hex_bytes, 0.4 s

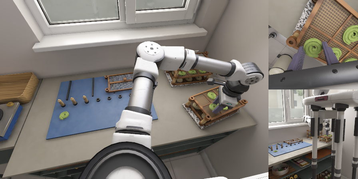R 408 518 316, 0 100 0, 40 0 92, 44. Base. Head -10 50. Camera 1401, 0 77 64, 100 0 0

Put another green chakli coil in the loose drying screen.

8018069138008008009C5800800800800800
